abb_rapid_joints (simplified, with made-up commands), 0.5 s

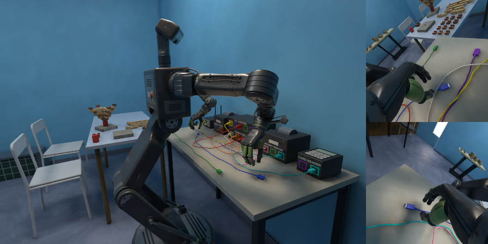R joints 90 67 -119 109 -83 97 38, 281 -386 68, 1 -13 -99, -99 -11 0, 26, tips 15 26 124, 24 67 125, 6 67 125, -10 40 66, -22 40 59. L joints 95 35 -126 114 -77 89 47, 298 234 68, 7 13 -99, 87 -50 -1, 25, tips 15 -27 124, 24 -67 125, 6 -67 125, -10 -40 66, -21 -39 60. Torso joints 427. Base. Camera -274 -993 444, 35 91 -24, 93 -37 -5
T_ROB_R: MoveAbsJ [90.3,66.7,-119.0,109.4,-83.0,96.8,38.4], v10, fine, tool0;
T_ROB_R: g_MoveTo 25.7;
T_ROB_R: Set_thumb [14.9,26.3,124.1];
T_ROB_R: Set_index [23.6,66.9,125.3];
T_ROB_R: Set_middle [6.1,67.0,125.0];
T_ROB_R: Set_ring [-9.9,40.0,65.8];
T_ROB_R: Set_little [-21.6,39.6,59.0];
T_ROB_L: MoveAbsJ [94.8,34.8,-125.8,114.4,-77.2,89.1,47.4], v10, fine, tool0;
T_ROB_L: g_MoveTo 25.3;
T_ROB_L: Set_thumb [15.0,-26.9,124.1];
T_ROB_L: Set_index [23.9,-67.4,125.1];
T_ROB_L: Set_middle [6.2,-67.0,125.0];
T_ROB_L: Set_ring [-10.0,-40.0,66.3];
T_ROB_L: Set_little [-21.5,-39.1,59.9];
Set_torso [426.5];
Set_base [0.0,0.0,0.0];

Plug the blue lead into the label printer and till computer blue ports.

T_ROB_R: MoveAbsJ [90.3,66.6,-119.0,109.4,-83.0,96.8,38.4], v10, fine, tool0;
T_ROB_R: g_MoveTo 25.8;
T_ROB_R: Set_thumb [14.7,26.7,123.8];
T_ROB_R: Set_index [23.6,67.0,125.3];
T_ROB_R: Set_middle [6.1,66.8,125.1];
T_ROB_R: Set_ring [-10.0,40.1,64.9];
T_ROB_R: Set_little [-21.2,39.8,58.6];
T_ROB_L: MoveAbsJ [93.6,36.8,-126.8,110.0,-78.6,88.5,44.1], v60, fine, tool0;
T_ROB_L: g_MoveTo 30.2;
T_ROB_L: Set_thumb [14.9,-23.9,124.1];
T_ROB_L: Set_index [23.9,-69.4,125.1];
T_ROB_L: Set_middle [6.2,-69.0,125.0];
T_ROB_L: Set_ring [-10.2,-40.2,65.6];
T_ROB_L: Set_little [-21.2,-39.1,60.0];
